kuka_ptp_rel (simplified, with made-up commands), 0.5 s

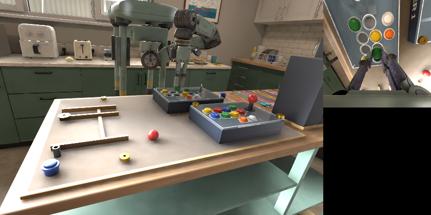R joints -70 111 67 124 60 96 -140, 574 9 128, 0 0 -100, 99 -17 0, 23. Torso joints 607. Base. Camera 1235 -357 305, -85 38 -38, 38 92 8

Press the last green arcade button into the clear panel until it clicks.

PTP_REL {A1 -0.11, A2 -1.79, A3 4.04, A4 2.65, A5 3.63, A6 -3.01, A7 -0.52}
GRIP(13.3)
